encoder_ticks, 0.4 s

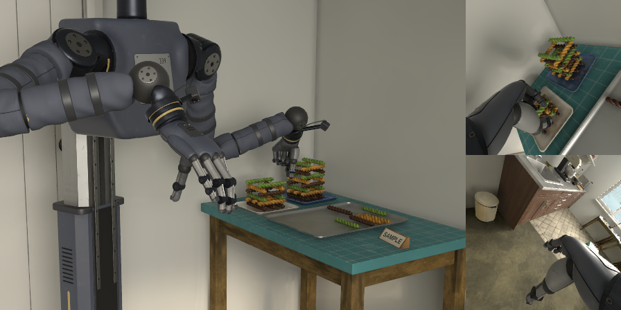R joints 37 69 -36 125 -129 76 -133, 490 -307 283, 0 0 -100, 100 0 0, 96, tips 15 -12 123, 21 106 124, 4 106 125, -13 107 122, -28 104 102. L joints -19 23 63 102 -9 -105 74, 97 685 127, -1 0 -100, 72 -70 0, 11, tips 15 -29 124, 15 -65 126, 7 -44 70, -10 -40 63, -21 -39 58. Torso joints 791. Base. Camera 1151 -1181 541, -56 81 -16, 82 57 0
2472,2831,1640,3470,584,2915,532,96,15,-12,123,21,106,124,4,106,125,-13,107,122,-28,104,102,1828,2309,2760,3214,1947,859,2887,11,15,-29,124,15,-65,126,7,-44,70,-10,-40,63,-21,-39,58,791,0,0,2048

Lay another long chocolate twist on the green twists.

2473,2831,1640,3470,585,2917,532,96,15,-12,123,21,106,124,4,106,125,-13,107,122,-28,104,102,1813,2363,2686,3144,2049,1048,2752,11,15,-29,124,15,-64,126,6,-44,73,-10,-40,66,-21,-39,59,790,0,0,2048
